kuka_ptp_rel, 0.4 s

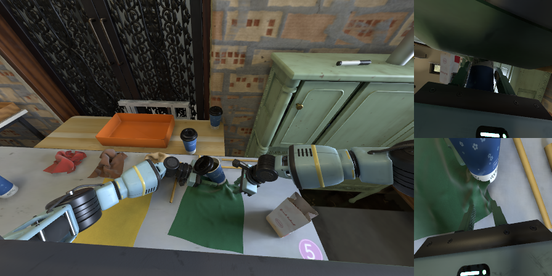R joints 103 34 -122 101 79 -35 -8, 453 -113 28, 8 36 -93, 98 -22 0, 35. L joints 63 25 -72 69 130 -43 85, 489 -11 37, 0 -93 -36, 100 -1 0, 54. Torso joints 460. Base. Head 3 45. Camera 161 5 629, 71 4 -71, 5 -100 0

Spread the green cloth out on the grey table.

R: PTP_REL {A1 7.33, A2 5.57, A3 0.27, A4 5.22, A5 6.88, A6 -3.74, A7 -4.94}
L: PTP_REL {A1 0.29, A2 0.20, A3 -0.03, A4 0.39, A5 -0.07, A6 0.11, A7 0.29}
L: GRIP(48.7)
SET_torso({t1 -1.4})
